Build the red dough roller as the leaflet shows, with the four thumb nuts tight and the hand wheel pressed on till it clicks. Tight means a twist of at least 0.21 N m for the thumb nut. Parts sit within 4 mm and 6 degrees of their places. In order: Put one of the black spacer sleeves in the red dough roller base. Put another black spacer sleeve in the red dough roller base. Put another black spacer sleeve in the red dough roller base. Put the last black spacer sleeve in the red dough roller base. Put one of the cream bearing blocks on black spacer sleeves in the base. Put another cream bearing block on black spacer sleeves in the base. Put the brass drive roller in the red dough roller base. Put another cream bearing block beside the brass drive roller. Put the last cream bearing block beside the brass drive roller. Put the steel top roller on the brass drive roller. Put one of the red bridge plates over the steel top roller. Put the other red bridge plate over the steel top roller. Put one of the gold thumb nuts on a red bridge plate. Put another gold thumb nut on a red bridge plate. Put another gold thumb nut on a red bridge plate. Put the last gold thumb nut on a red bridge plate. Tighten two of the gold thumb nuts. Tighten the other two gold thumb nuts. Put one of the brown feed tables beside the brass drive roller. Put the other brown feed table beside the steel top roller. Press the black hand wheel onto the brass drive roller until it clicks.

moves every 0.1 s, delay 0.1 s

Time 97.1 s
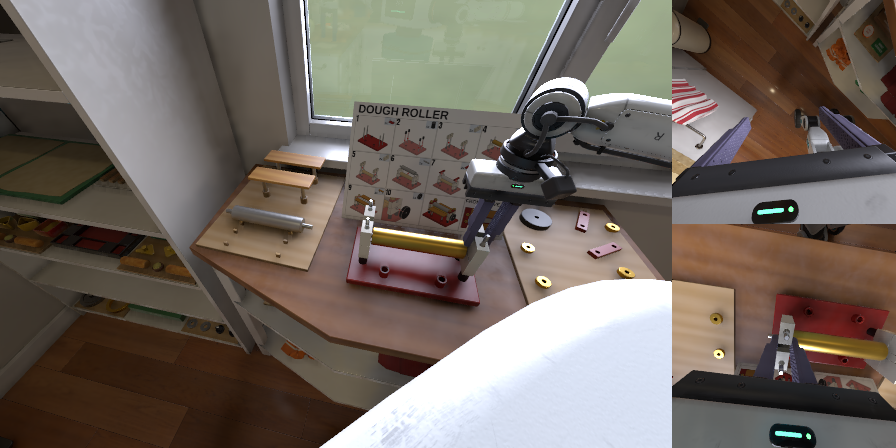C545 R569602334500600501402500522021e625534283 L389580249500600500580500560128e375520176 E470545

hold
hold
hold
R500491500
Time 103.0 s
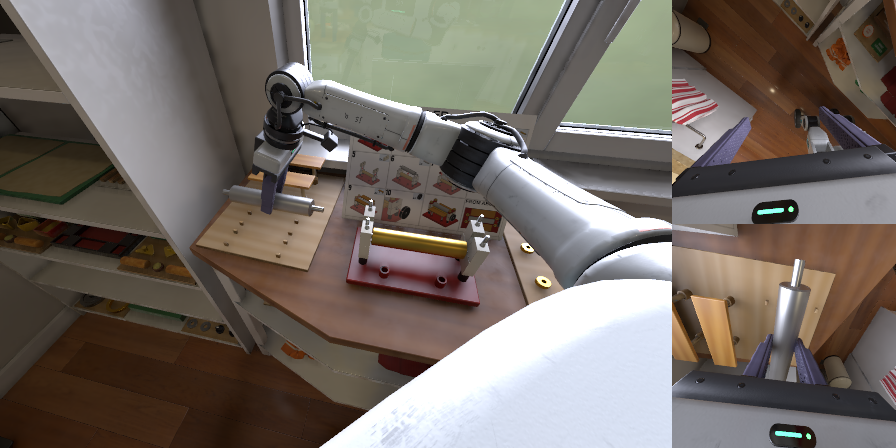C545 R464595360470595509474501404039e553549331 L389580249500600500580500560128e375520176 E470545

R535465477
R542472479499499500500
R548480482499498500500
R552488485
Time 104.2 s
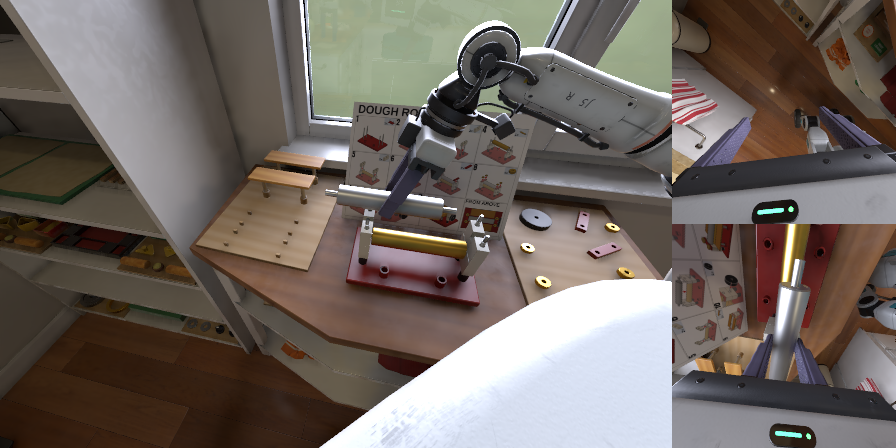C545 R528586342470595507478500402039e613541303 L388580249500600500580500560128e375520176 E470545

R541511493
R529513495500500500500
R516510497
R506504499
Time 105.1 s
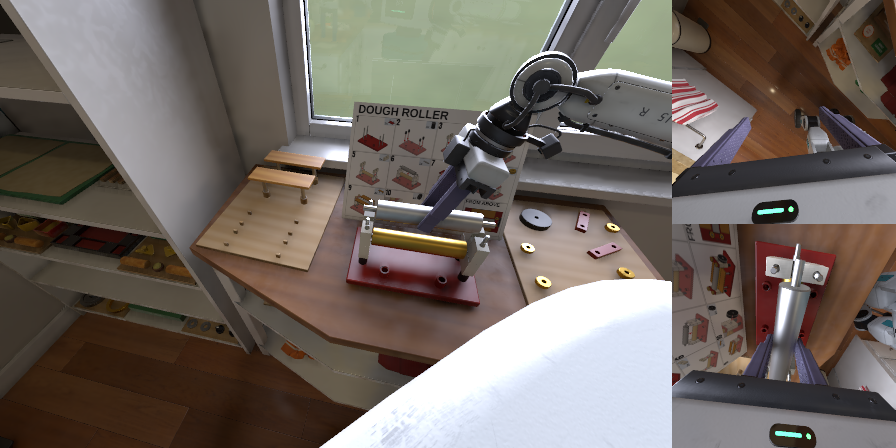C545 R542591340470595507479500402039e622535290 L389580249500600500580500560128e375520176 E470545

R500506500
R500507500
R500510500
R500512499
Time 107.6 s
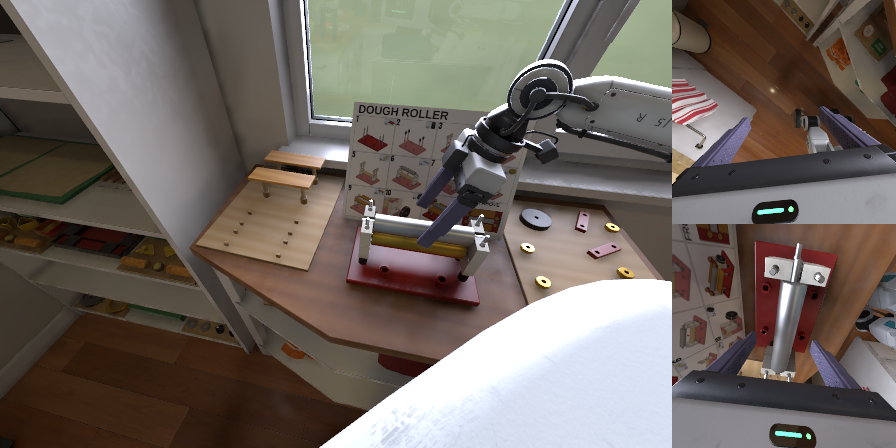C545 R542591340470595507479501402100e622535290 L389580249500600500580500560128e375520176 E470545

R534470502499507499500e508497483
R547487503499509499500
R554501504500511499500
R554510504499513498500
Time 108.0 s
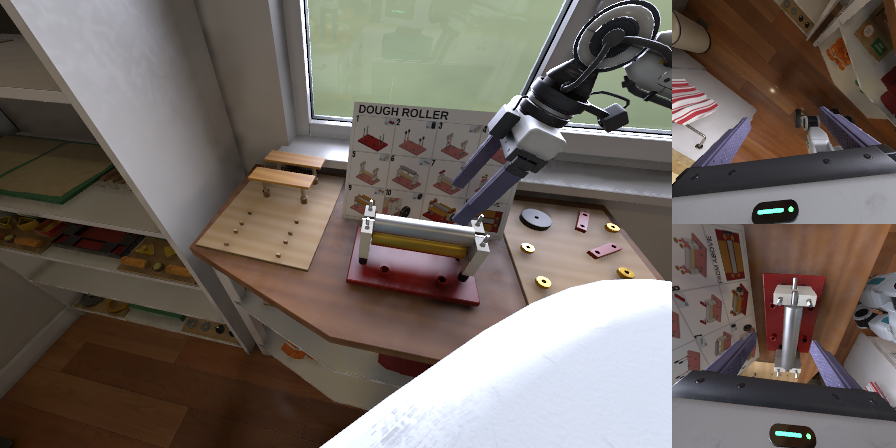C545 R559580341472595510467500405100e625533281 L389580249500600500580500560128e375520176 E470545

R553513504499514498500
R554515504499514498500
R554516504499514497500e504495475
R553515504499514497500e502497482
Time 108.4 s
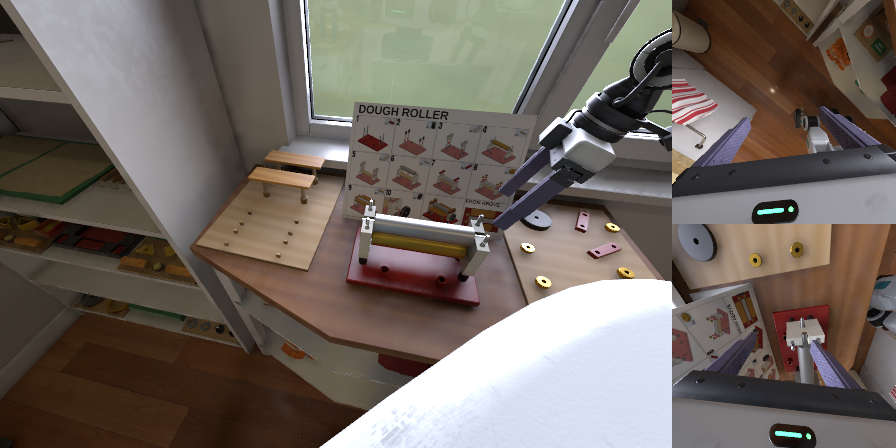C545 R583587343476596514448499414100e629528266 L389580249500600500580500560128e375520176 E470545

R553515504499514498500e501496485
R554515503499514498500e501498486
R554515503499514498500
R553515503499514498500
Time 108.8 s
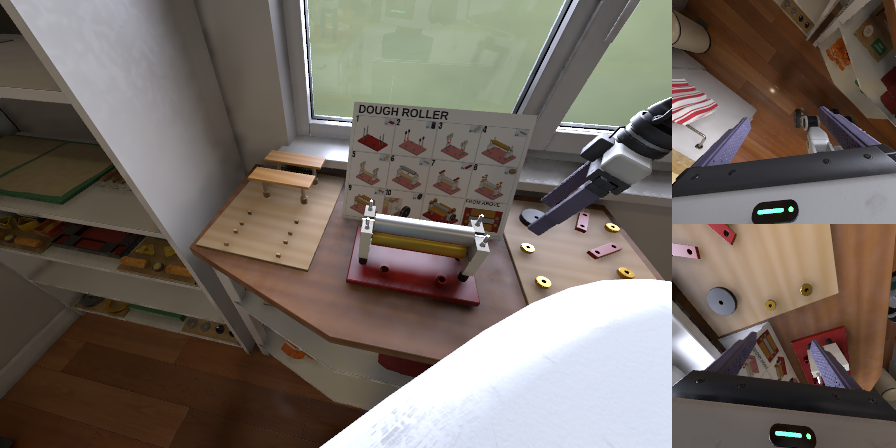C545 R609594345482597517429499429100e629526259 L389580249500600500580500560128e375520176 E470545

R553516503499514498500
R553515503499515498500
R553515503498514498500e500504507
R553516503498514498500e500507511
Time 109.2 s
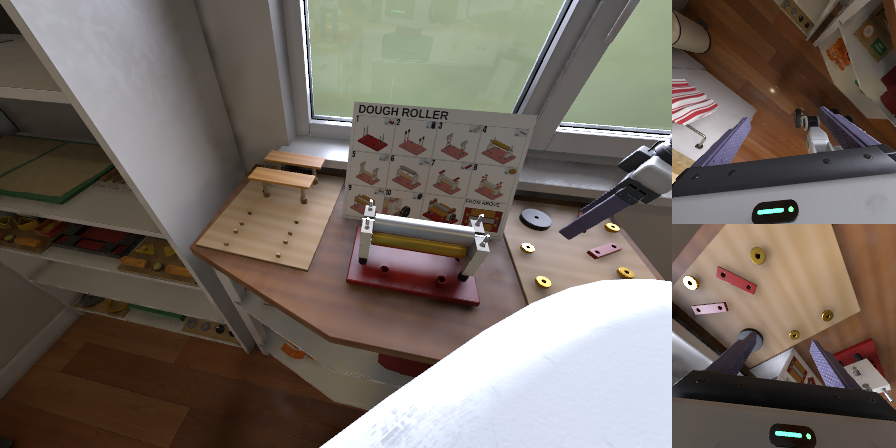C545 R633601345488598517416499446100e630527260 L389580249500600500580500560128e375520176 E470545

R552518504499514498500
R550520504499514498500
R545524503499511498500
R538527503499508499500
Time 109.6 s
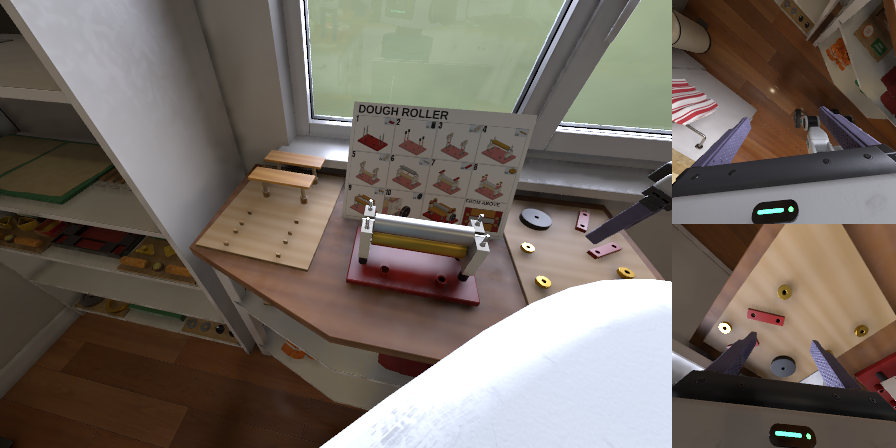C545 R653608346492598517407499462100e629529265 L389580249500600500580500560128e375520176 E470545

R526526502500505499500
R513522502500503498500
R505513501
hold
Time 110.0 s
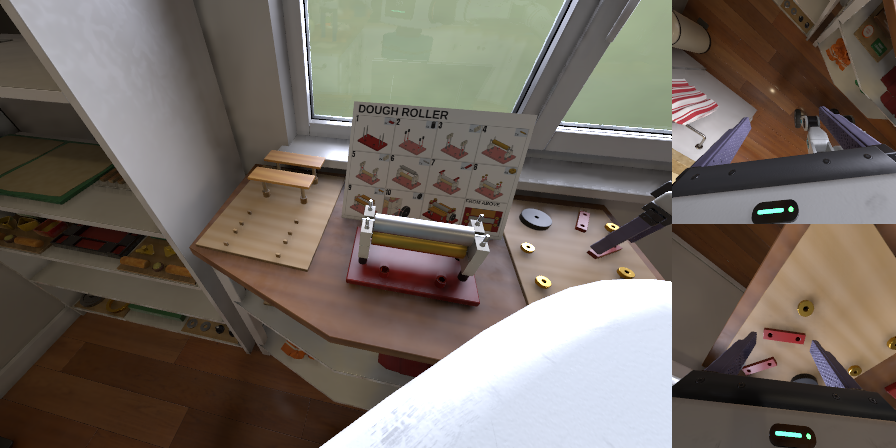C545 R662619347495598516405500469100e628534273 L389580249500600500580500560128e375520176 E470545

hold
hold
R499506500
R498512500
R498512502500500501500
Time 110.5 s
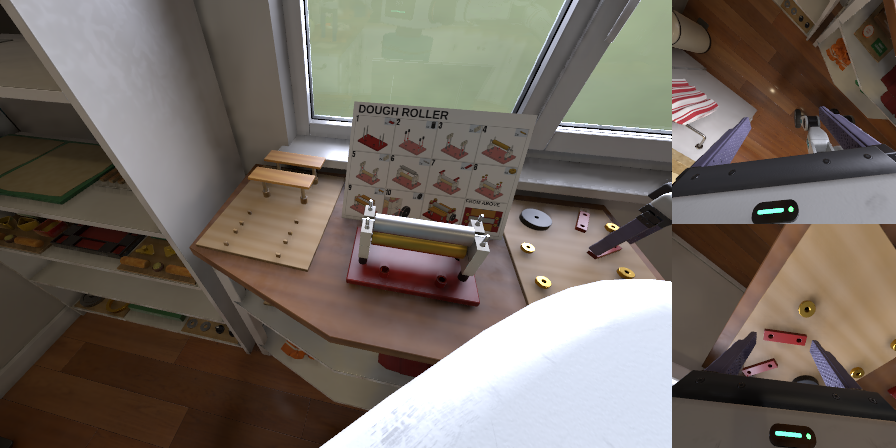C545 R663620347495599516405501469100e628534274 L389580249500600500580500560128e375520176 E470545

R499509502
R500505501
hold
hold
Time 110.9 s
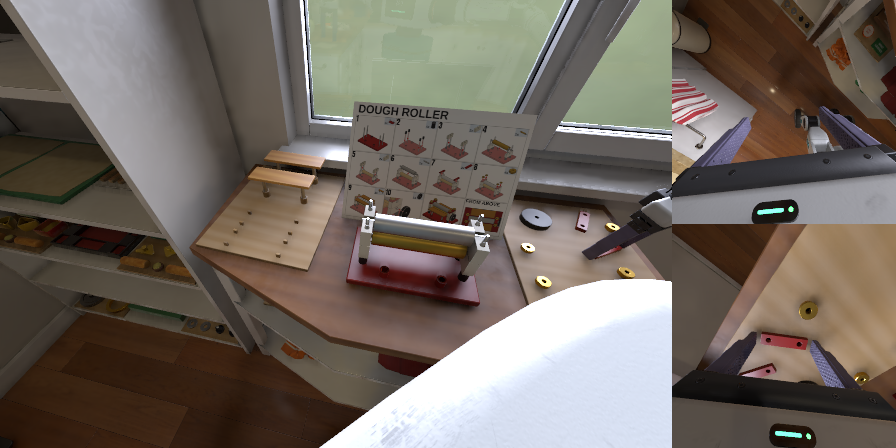C545 R662624347494598516405500469100e627535276 L389580249500600500580500560128e375520176 E470545

R500500500500500500460
R500500500500500500460
R500500500500500500460
hold
R500500500500500500460
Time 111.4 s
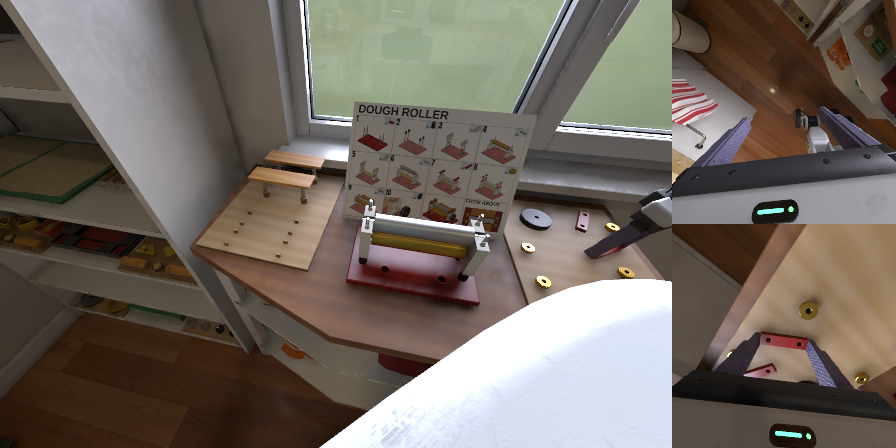C545 R662624347494598517405500469083e627535276 L389580249500600500580500560128e375520176 E470545

R500500500500500500490
R499498500500500500490
R493487499500499500490
R485475497500498500500e504491481
R471471495500494500500e505489477
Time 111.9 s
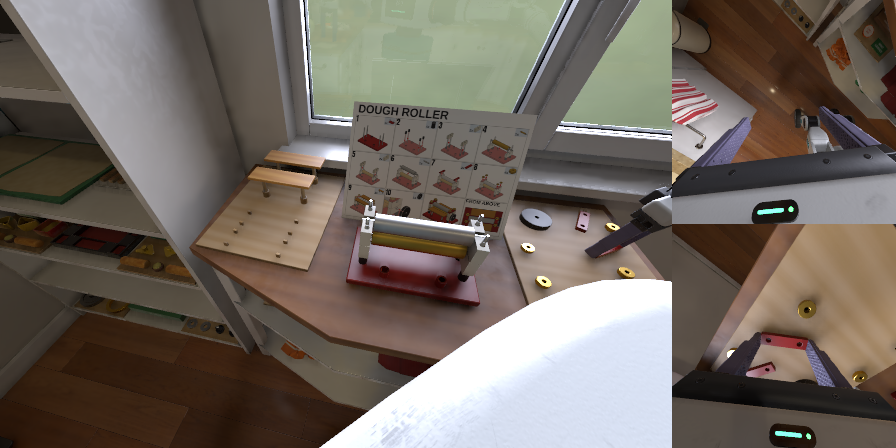C545 R660620347494598516405500468083e628533271 L388580249500600500580500560128e375520176 E470545

R459473494500489500500e504489475
R453477493500485500500
R451479493500483501500
R450481493499482502500
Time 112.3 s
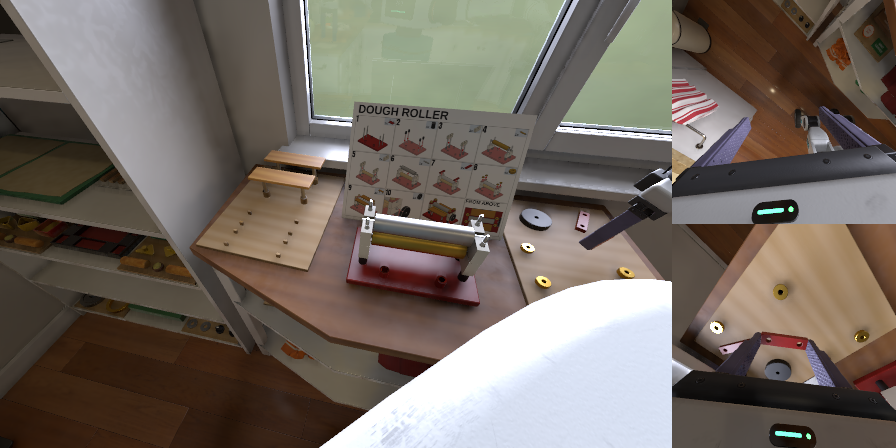C545 R645610345493598516411502454083e629529263 L389580249500600500580500560128e375520176 E470545

R450481493499482501500
R450481492499482501500
R450481492500482501500e500499497
R450482493500482501500e500501501
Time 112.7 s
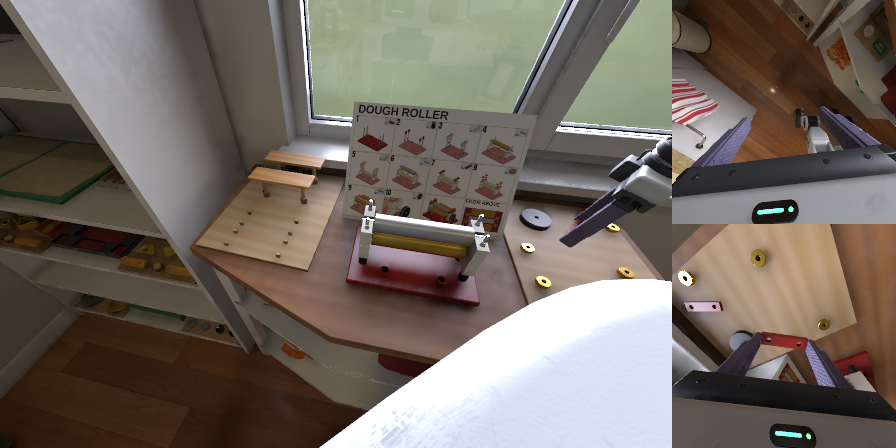C545 R623601342489599513426501432083e629525259 L389580249500600500580500560128e375520176 E470545

R450482493499482501500e500502505
R449482492499481501500e500503508
R450481492499482501500
R450481492499482501500
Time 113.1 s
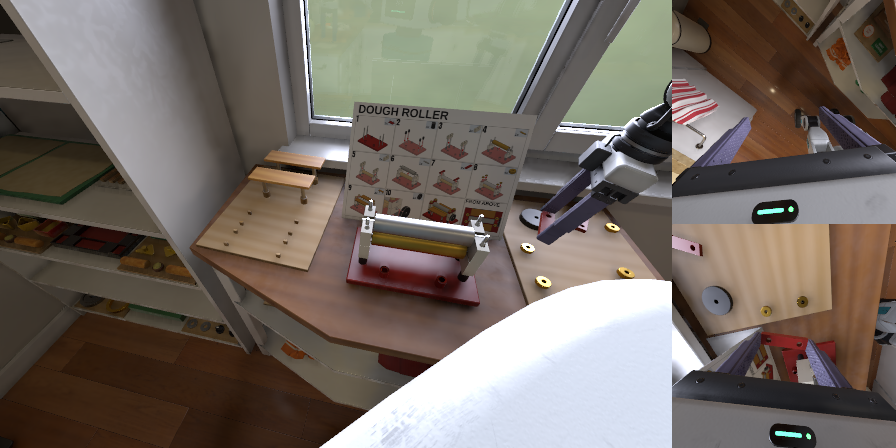C545 R601593339486599510448501415083e629526259 L389580249500600500580500560128e375520176 E470545

R451483493500482501500
R453486493500485501500
R457490493499489501500
R466497495499492501500
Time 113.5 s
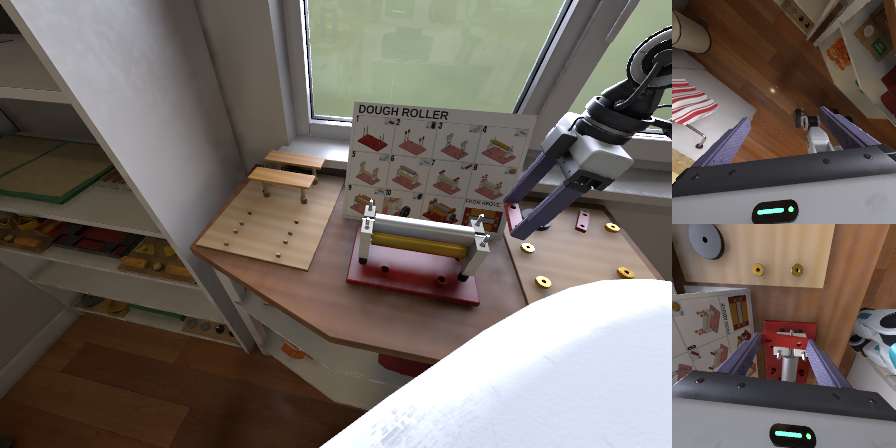C545 R577585335484599505473501404083e628528270 L389580249500600500580500560128e375520176 E470545

R476503497500495501500
R488503499
hold
R500500500
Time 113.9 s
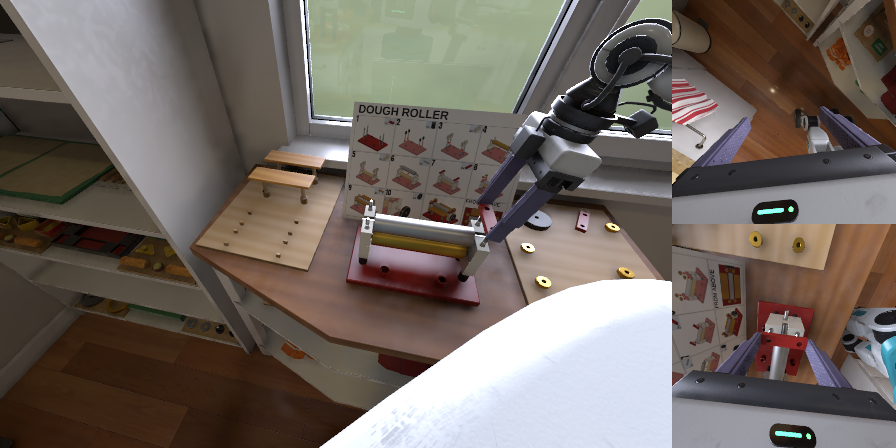C545 R569586334483598504479500402083e627529273 L389580249500600500580500560128e375520176 E470545

hold
R500501500
R500503500
R500505500499500500500
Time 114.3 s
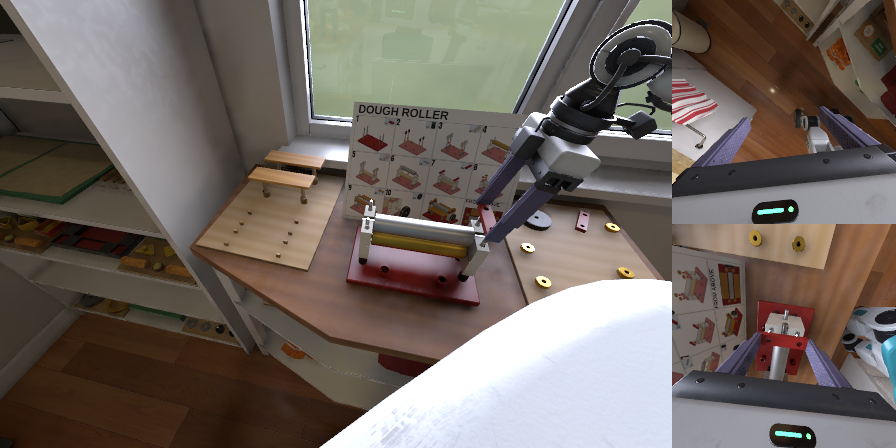C545 R569586334483598504479500402083e627529273 L389580249500600500580500560128e375520176 E470545

R500506501
R500507501
R500510500
R500513500e500502500
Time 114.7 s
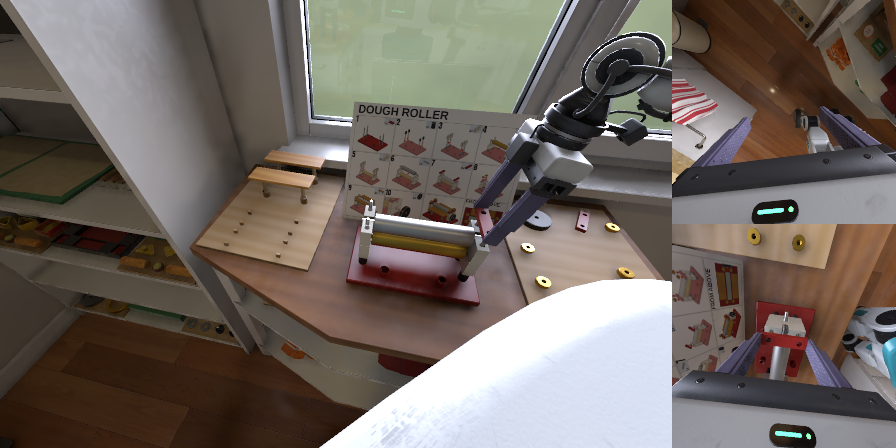C545 R569590334483598503479499402083e627528274 L389580249500600500580500560128e375520176 E470545

R500513500e501504499
R500510500e500502500
R500506500e500498499
Re500500500
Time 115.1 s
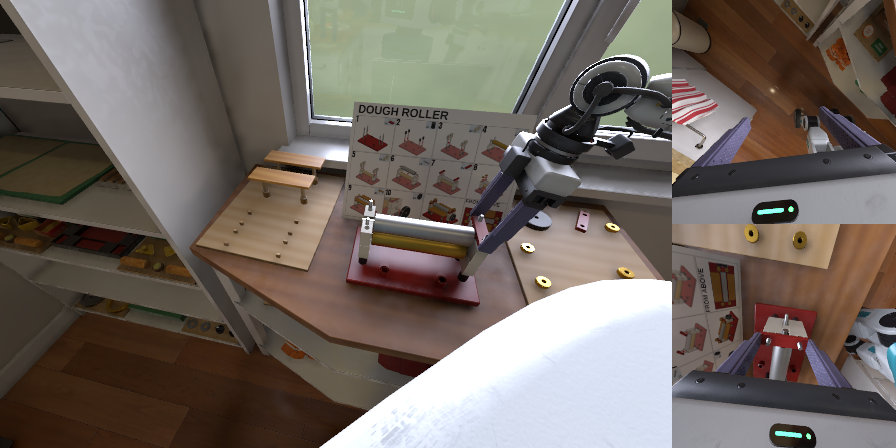C545 R569594334483598503479499402083e627529274 L389580249500600500580500560128e375520176 E470545

hold
hold
R500500500500500500510
R500500500500500500508
hold
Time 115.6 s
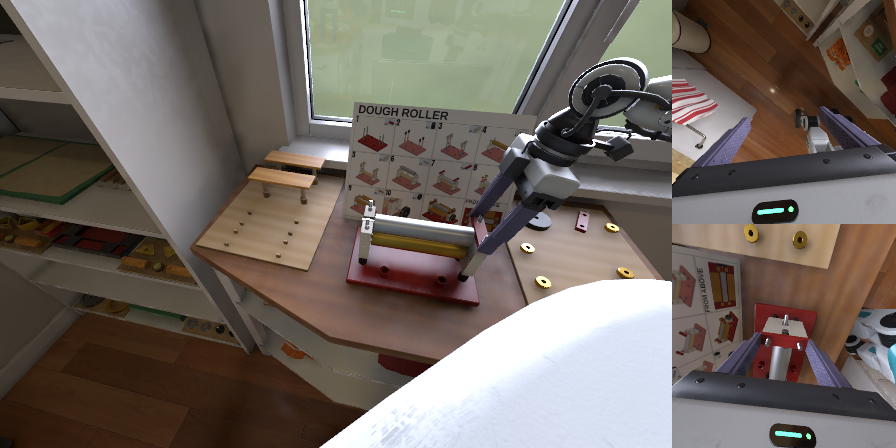C545 R569594334483598503479500402083e628529273 L389580249500600500580500560128e375520176 E470545

hold
R501499500
R507491502
R516483506500498499500
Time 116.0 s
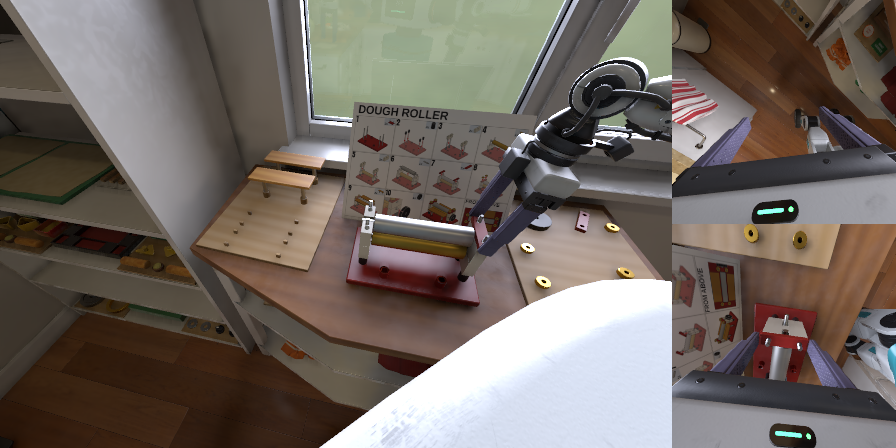C545 R569594334483598503479500402091e628529273 L389580249500600500580500560128e375520176 E470545

R530490510500494498500
R542503514499490497500
R546510515499487496500
R545512515500485495500
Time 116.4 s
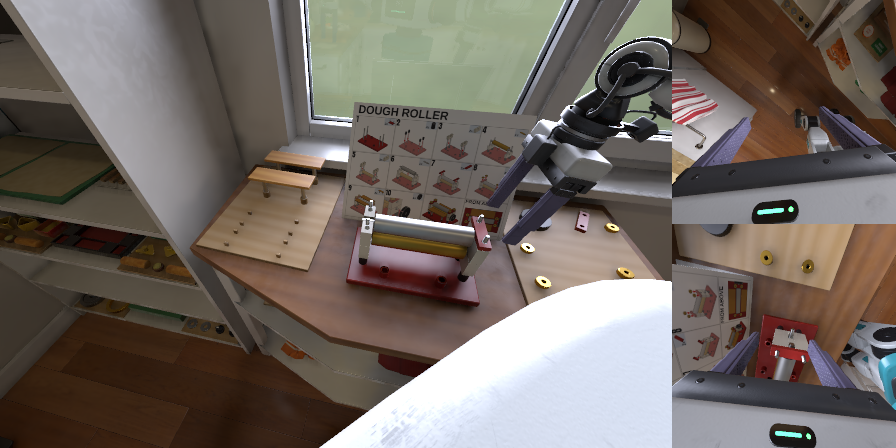C545 R584591339485599501490499400091e628529272 L389580249500600500580500560128e375520176 E470545

R544513514501484494500
R543513514501483493500
R544513515501483493500
R544514515501484494500e499505506
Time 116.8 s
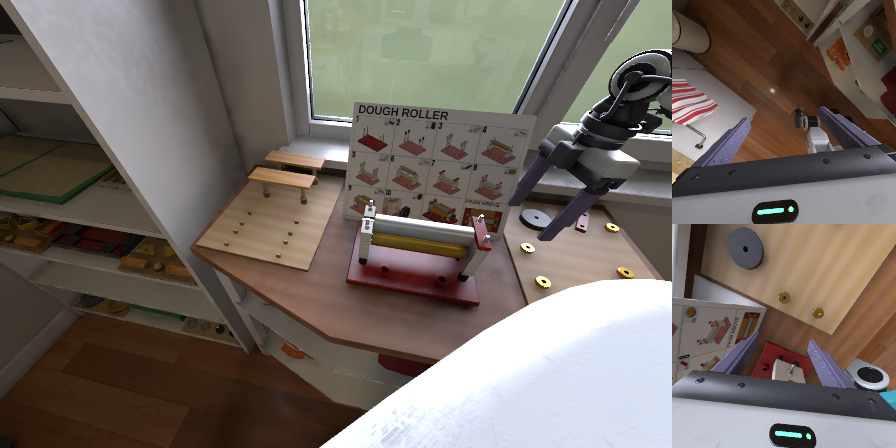C545 R603597345494600499515500401091e627528274 L389580249500600500580500560128e375520176 E470545

R543513515502484494500
R543513515503483494500
R543513516503483494500
R543513516503484495500
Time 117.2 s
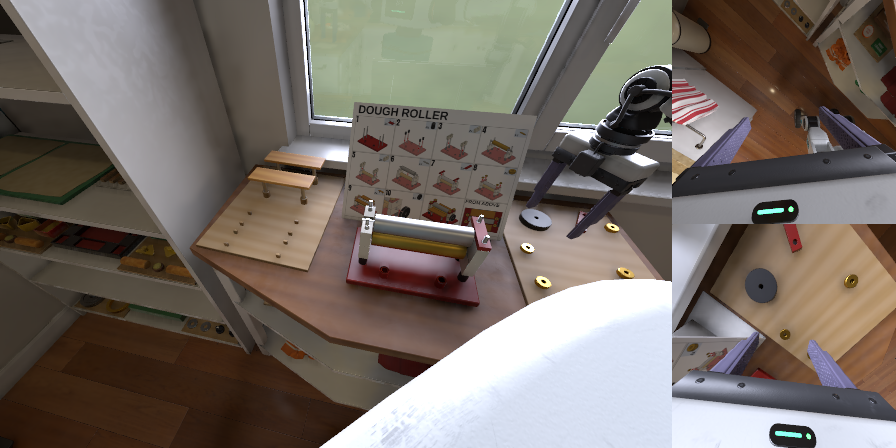C545 R620602351501600500536500407091e627530276 L389580249500600500580500560128e375520176 E470545

R543513516503484495500
R543513516503483495500
R542514517504483495500
R541515517505484495500
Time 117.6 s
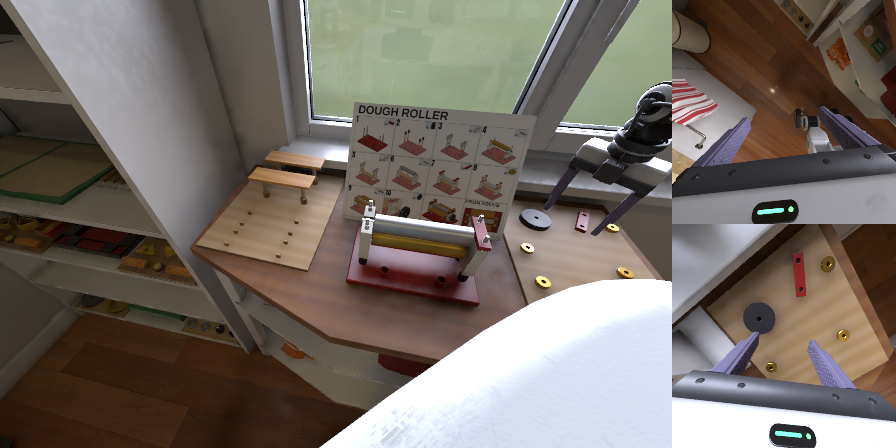C545 R639608358507600504559500419091e626531281 L389580249500600500580500560128e375520176 E470545

R539516516504487496500
R535517514503489497500
R526518511502493497500
R516516507502496498500
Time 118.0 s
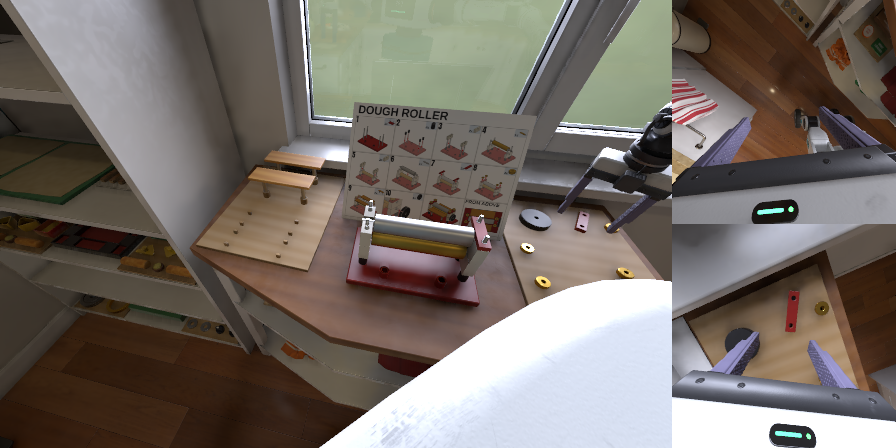C545 R656615364510599511574500433091e623535287 L389580249500600500580500560128e375520176 E470545

R507509504
hold
R500500501
hold
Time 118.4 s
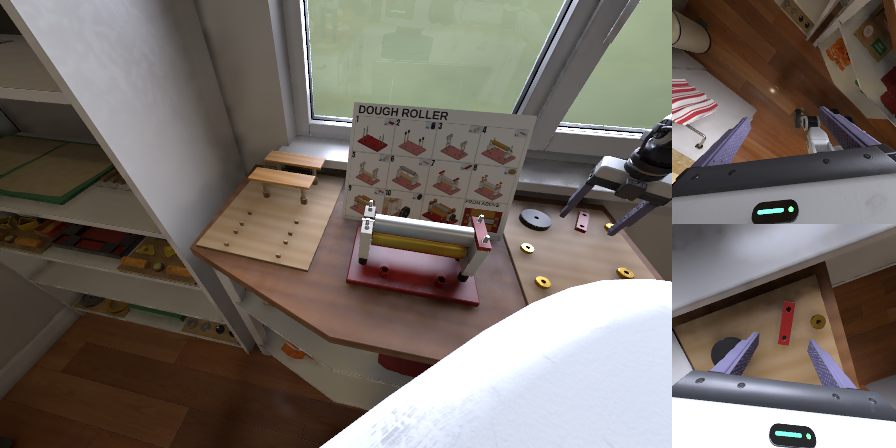C545 R661619366511599513577500436091e621537291 L389580249500600500580500560128e375520176 E470545

hold
R500507501500500500460
R500512501500500500460
R501512501500500500460
R502509501
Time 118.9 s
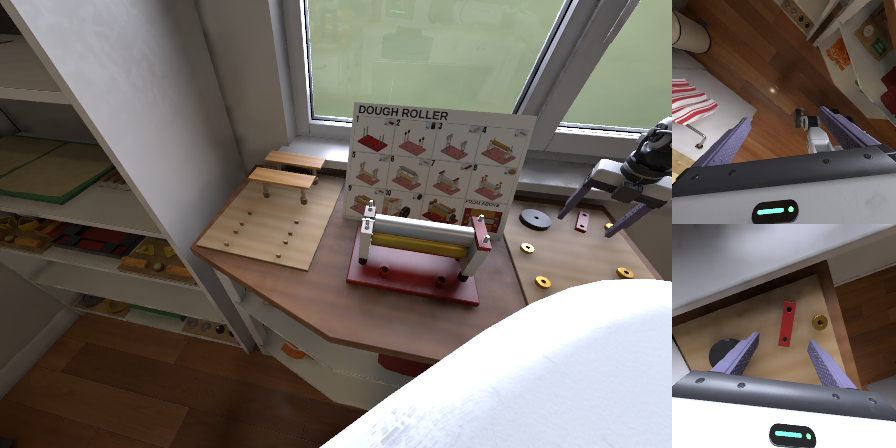C545 R661622366511599513577500436091e621538292 L389580249500600500580500560128e375520176 E470545

R500505501
R500502500500500499468
hold
R500500500500500500500
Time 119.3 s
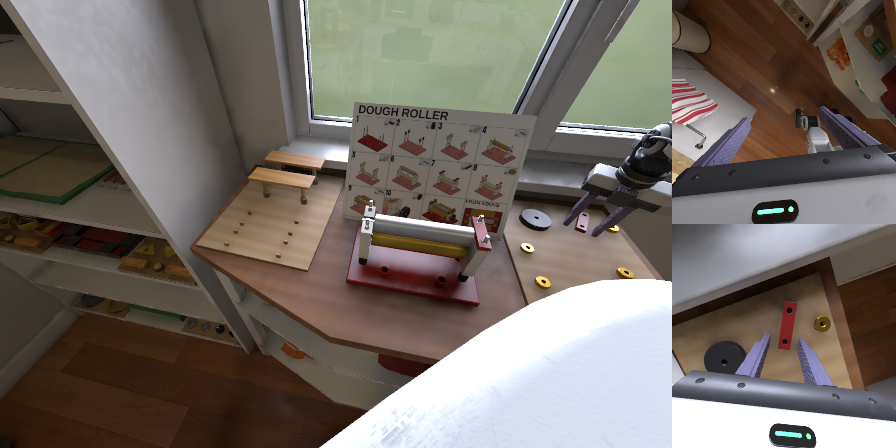C545 R661625367511598513577500436051e620539293 L389580249500600500580500560128e375520176 E470545

R500500500
hold
hold
R500499500500500500462
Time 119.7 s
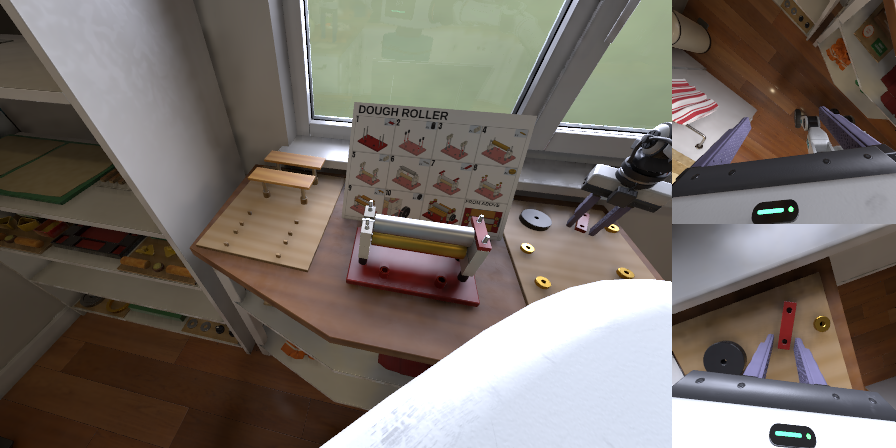C545 R661625366511598513577500436038e620539293 L389580249500600500580500560128e375520176 E470545

hold
R500500500
hold
R497493498
R493479493
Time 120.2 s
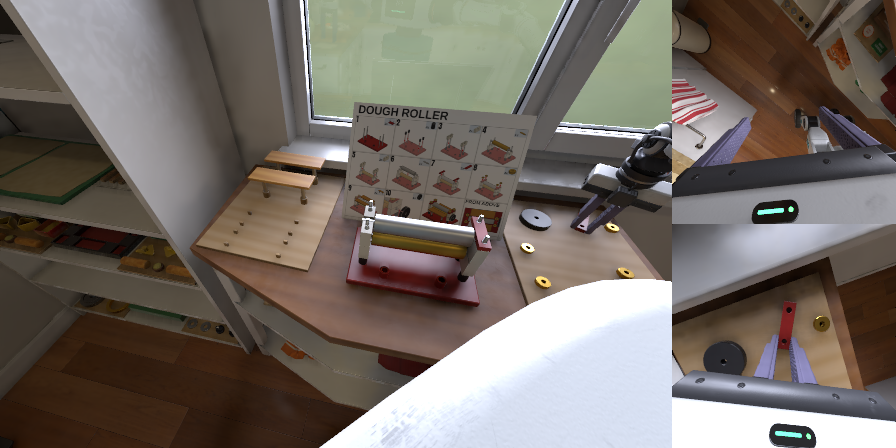C545 R661624366511598513577500436021e621538292 L389580249500600500580500560128e375520176 E470545

R488467487e514486472
R483460482
R480458479
R478458478
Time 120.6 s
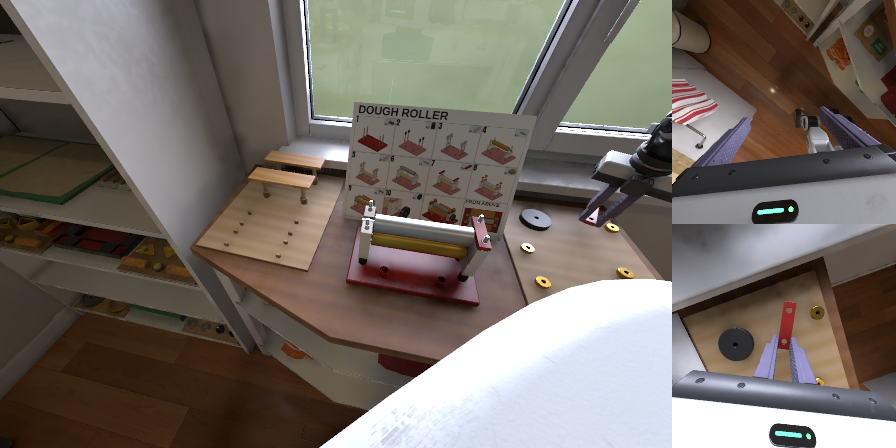C545 R656612362512598514577500436021e625533282 L389580249500600500580500560128e375520176 E470545

R474460479499499501500
R470463480499498501500
R464468482499497501500
R458474484500495501500e502494482
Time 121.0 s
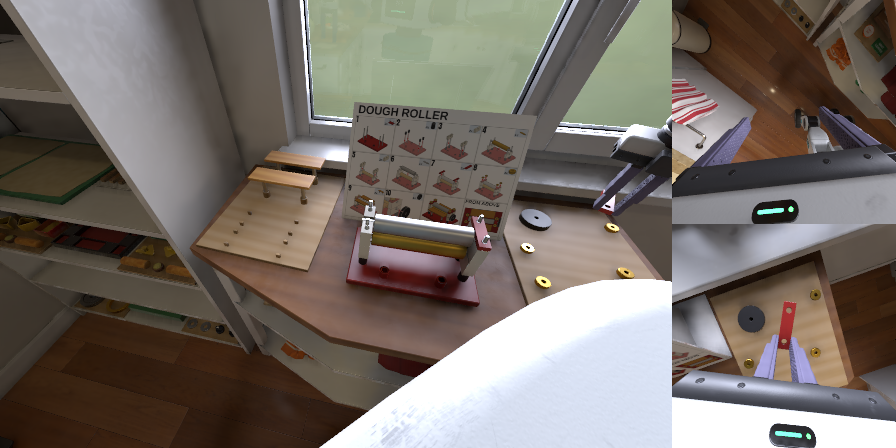C545 R645594352512598514577499437021e628526268 L389580249500600500580500560128e375520176 E470545

R453480487499495501500
R450486490499495501500
R447492493499494501500
R446496495499493501500
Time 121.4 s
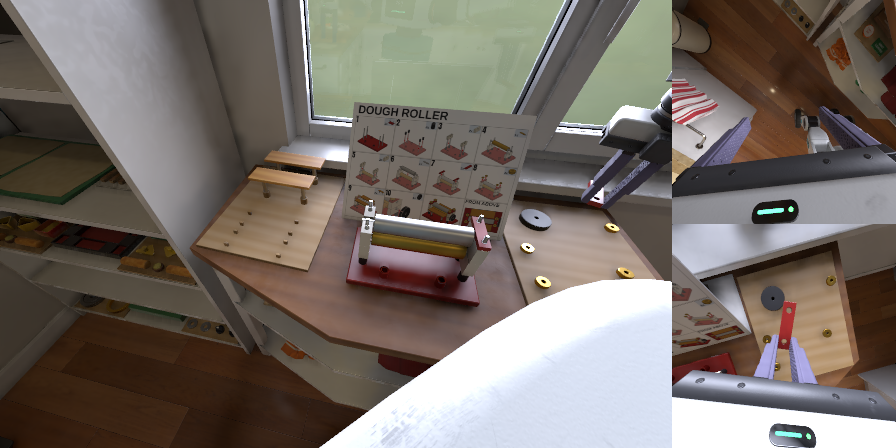C545 R623584346511598515582499443021e629523263 L389580249500600500580500560128e375520176 E470545

R446499495499494502500e499505512
R446500496500494502500
R447499496500494501500
R447499496499494500500
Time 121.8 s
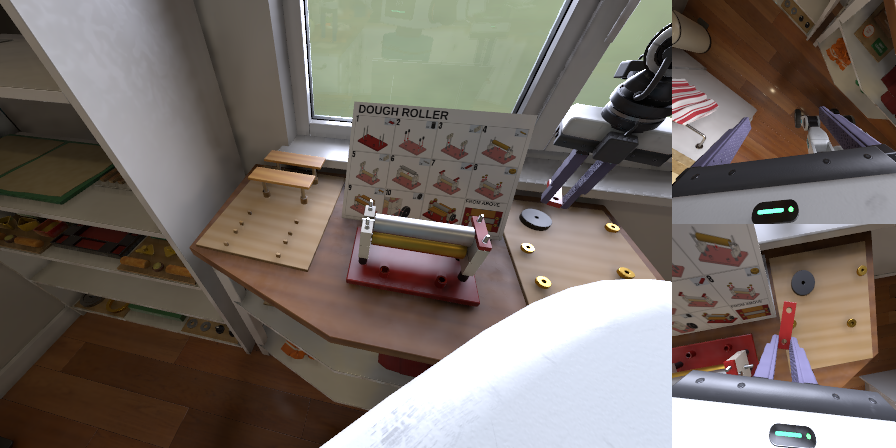C545 R599583344509598516587500451021e628524269 L389580249500600500580500560128e375520176 E470545

R447499496499494501500
R447499496500494501500
R448499496500494501500
R448499496500494501500
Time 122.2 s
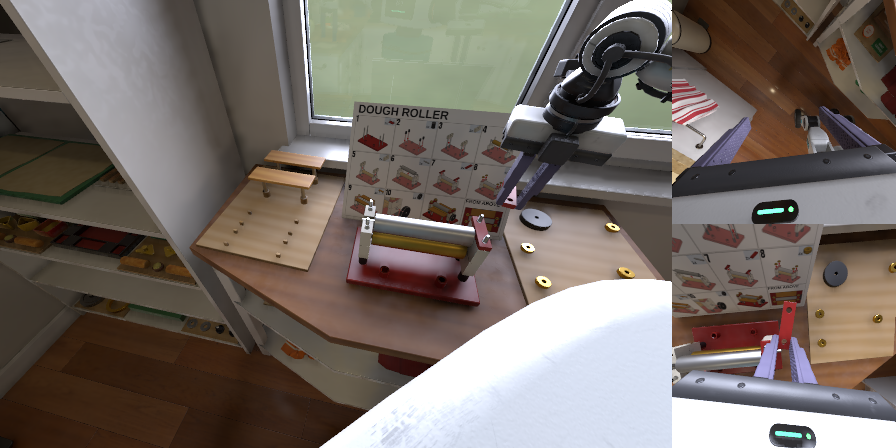C545 R576582342508598516591500459021e624530283 L389580249500600500580500560128e375520176 E470545

R447499496500494500500
R447500496500494500500
R447500496499494500500e466527548
R448499496499494501500e461518543
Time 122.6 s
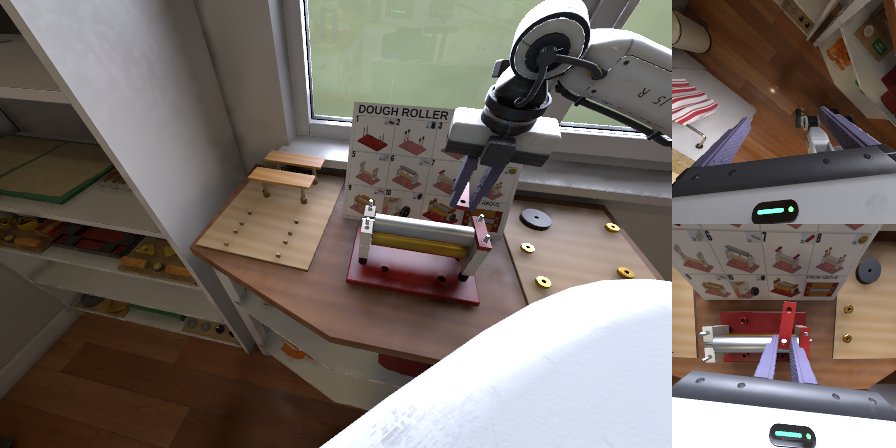C545 R553582341506598517595500467021e612542305 L389580249500600500580500560128e375520176 E470545

R448498497500494501500e459508538
R447500496500494500500e459500534
R449502496500495500500e462490528
R452504496501497501500e465486522
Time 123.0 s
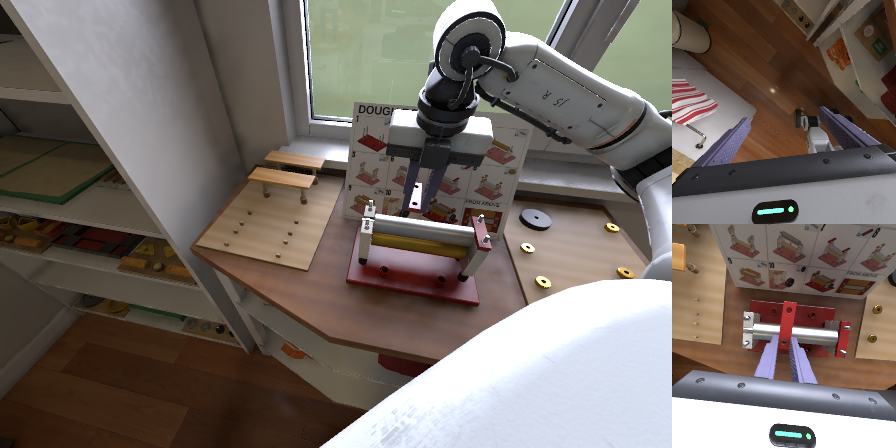C545 R532582339505599516597499475021e598544317 L389580249500600500580500560128e375520176 E470545

R461507497501498501500e473487515 Le500500500
R473511498500498501500e483491509
R485510499e492494504 Le500499500
R494505499
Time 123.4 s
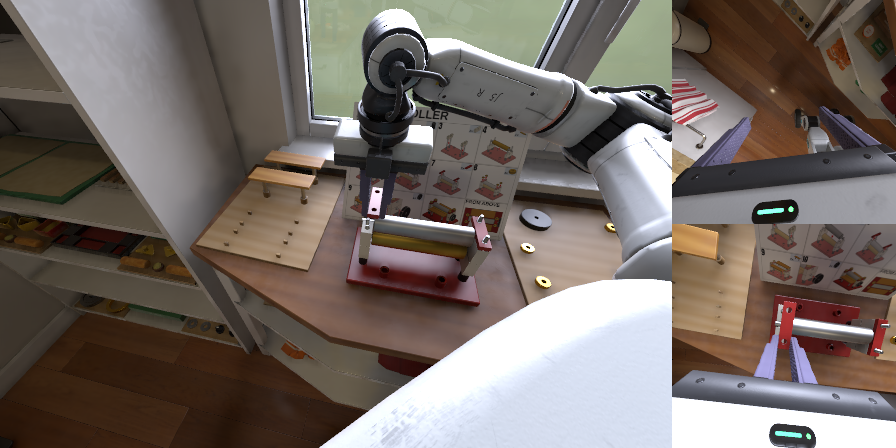C545 R515586338505598517598499479021e584539325 L389580249500600500580500560128e375521176 E470545

hold
hold
hold
hold
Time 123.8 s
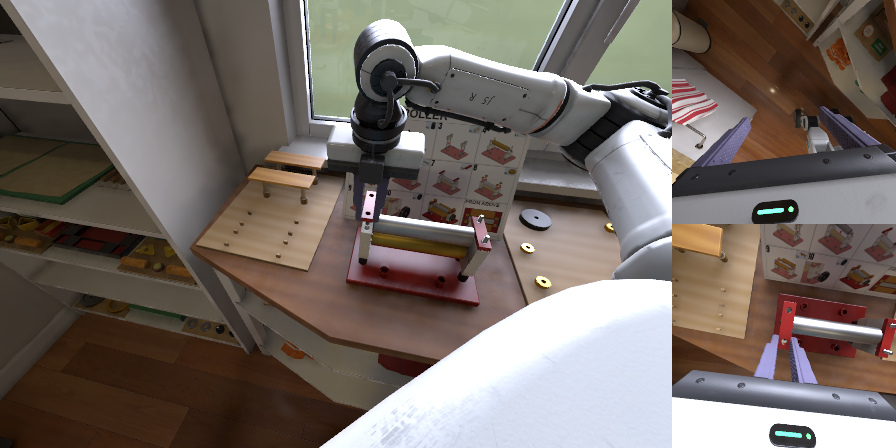C545 R514586338504598517598500479021e584538325 L389580249500600500580500560128e375520176 E470545

R501502501
R501504502
R501506501
R501508500
R500511500
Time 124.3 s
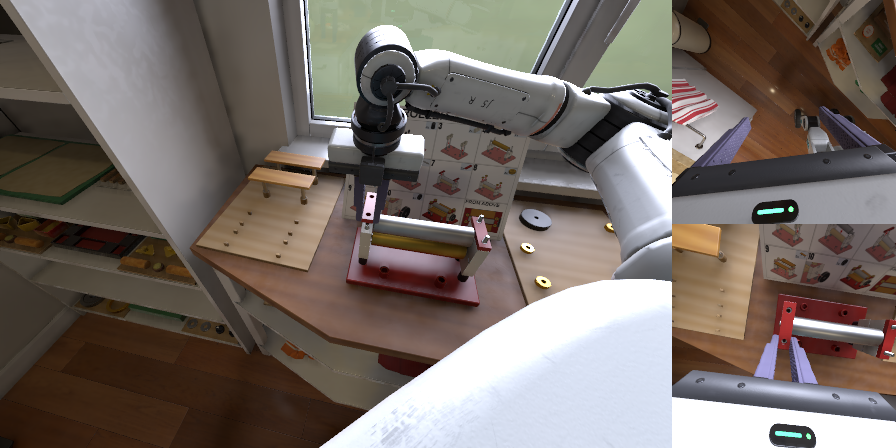C545 R514588338504598517598500479021e585539325 L389580249500600500580500560128e375520176 E470545

R499513500
R500512500
R500510500
R500506500
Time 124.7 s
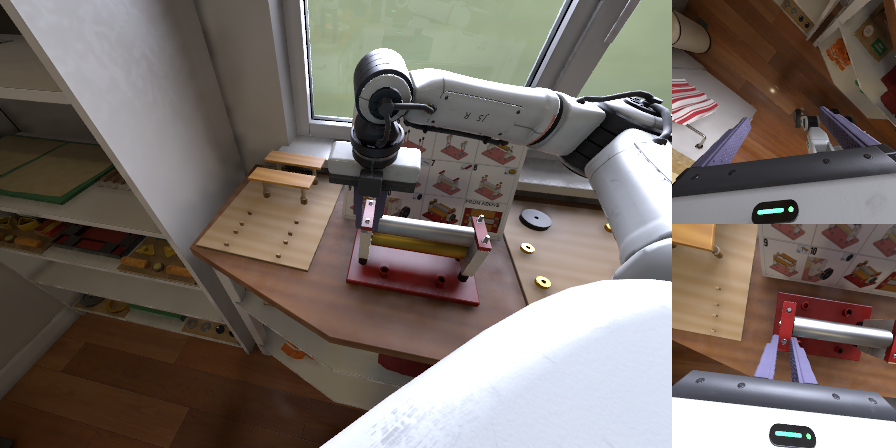C545 R514593338504598517598500479021e585541324 L389580249500600500580500560128e375520176 E470545

hold
hold
R500501500499500500523
hold
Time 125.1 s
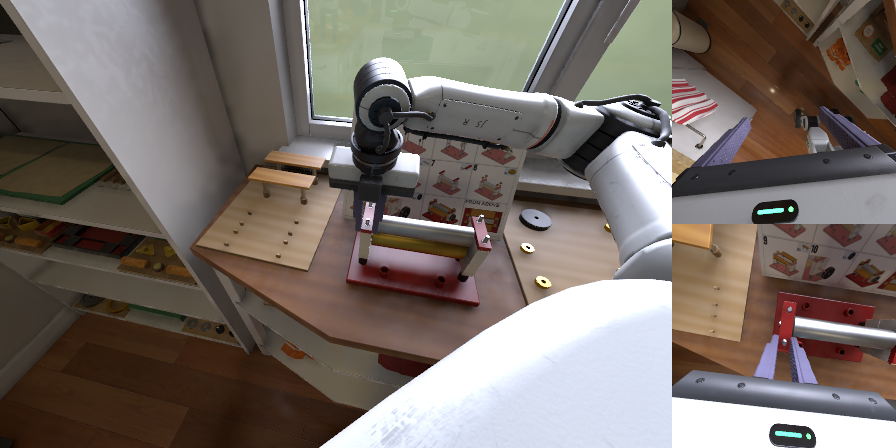C545 R514595339504598517598500479021e586541324 L389580249500600500580500560128e375520176 E470545

hold
hold
R500500500
hold
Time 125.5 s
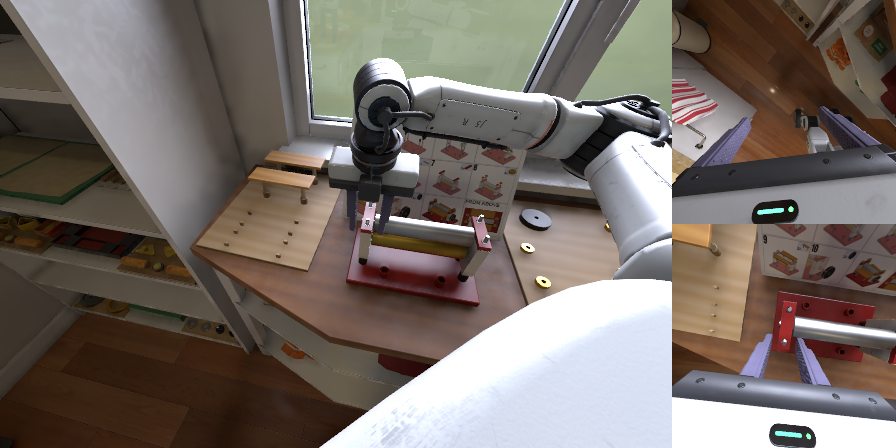C545 R514595338504599517598500479044e586542324 L389580249500600500580500560128e375520176 E470545

R502492499
R506478498
R516472495
R532477489499500500500
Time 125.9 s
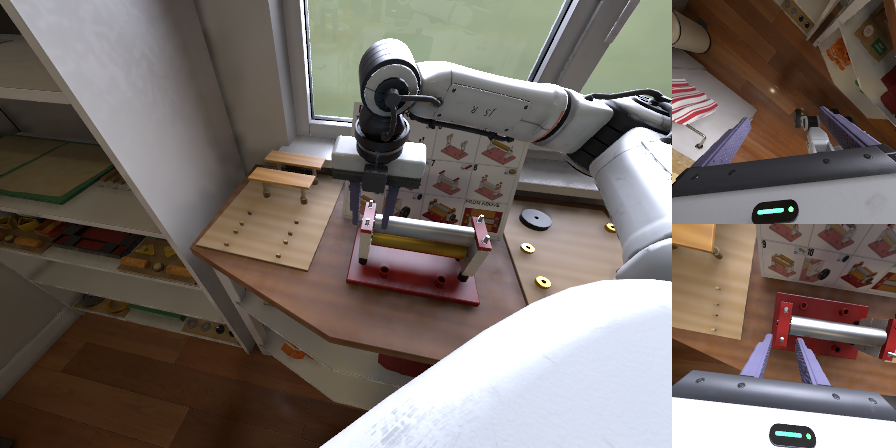C545 R518587337504599517598500479044e588539323 L389580249500600500580500560128e375520176 E470545

R544486484498501500500
R549494482497502500500
R549500482497502500500
R548503482497501500500
